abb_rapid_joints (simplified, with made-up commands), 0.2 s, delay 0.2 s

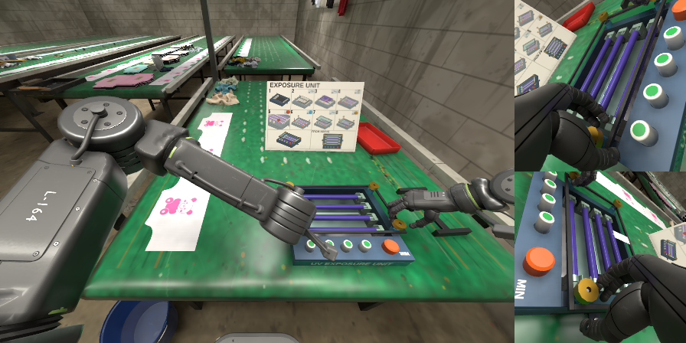R joints 91 99 -93 113 116 -62 -48, 389 -391 71, 0 0 -100, 58 82 0, 31, tips 13 18 105, 20 64 106, 5 61 105, -8 34 55, -18 33 50. L joints 106 7 -104 123 58 -68 92, 364 -113 72, 0 0 -100, -82 57 0, 31, tips 13 -18 104, 20 -61 105, 5 -64 106, -8 -34 56, -18 -33 50. Torso joints 599. Base. Head 0 42. Camera 138 -2 476, 74 0 -67, 0 -100 0
T_ROB_R: MoveAbsJ [91.4,99.0,-92.9,112.9,115.8,-61.8,-48.0], v10, fine, tool0;
T_ROB_R: g_MoveTo 31.2;
T_ROB_R: Set_thumb [13.0,18.4,104.6];
T_ROB_R: Set_index [20.4,63.7,105.8];
T_ROB_R: Set_middle [5.1,60.8,105.3];
T_ROB_R: Set_ring [-8.3,33.8,55.4];
T_ROB_R: Set_little [-17.9,32.9,50.0];
T_ROB_L: MoveAbsJ [106.2,7.4,-103.9,123.0,58.0,-68.0,91.6], v10, fine, tool0;
T_ROB_L: g_MoveTo 31.4;
T_ROB_L: Set_thumb [12.6,-18.4,104.3];
T_ROB_L: Set_index [20.2,-60.6,105.2];
T_ROB_L: Set_middle [5.1,-64.3,105.6];
T_ROB_L: Set_ring [-8.3,-33.7,56.0];
T_ROB_L: Set_little [-17.9,-33.0,50.2];
Set_torso [598.7];
Set_base [0.0,0.0,0.0];
Set_head [0.0,41.9];

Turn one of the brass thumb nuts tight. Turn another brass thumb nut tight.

T_ROB_R: MoveAbsJ [90.3,99.1,-91.9,120.8,111.3,-58.4,-39.7], v200, fine, tool0;
T_ROB_R: g_MoveTo 29.1;
T_ROB_R: Set_thumb [13.2,18.7,104.6];
T_ROB_R: Set_index [19.8,59.9,105.2];
T_ROB_R: Set_middle [5.3,60.1,105.3];
T_ROB_R: Set_little [-17.7,32.9,50.1];
T_ROB_L: MoveAbsJ [105.3,11.3,-104.8,119.3,58.8,-63.9,84.7], v100, fine, tool0;
T_ROB_L: g_MoveTo 29.3;
T_ROB_L: Set_thumb [12.3,-18.7,104.1];
T_ROB_L: Set_index [20.2,-60.2,105.2];
T_ROB_L: Set_middle [5.6,-59.6,104.9];
T_ROB_L: Set_ring [-8.3,-33.8,55.9];
T_ROB_L: Set_little [-17.9,-33.2,49.9];
Set_base [-0.1,-0.2,0.0];
Set_head [-0.1,41.9];
